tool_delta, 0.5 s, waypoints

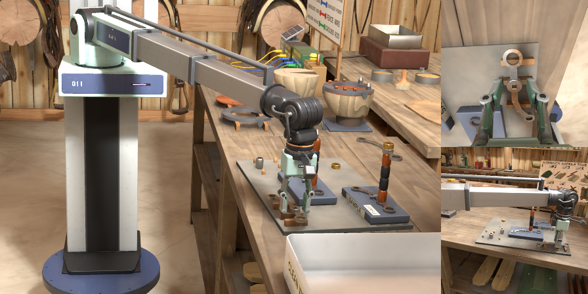R 204 669 1594, 0 100 0, -98 0 -20, 43. Camera 713, 1 32 95, 100 -4 0

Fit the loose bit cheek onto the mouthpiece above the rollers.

R500500500500500500458
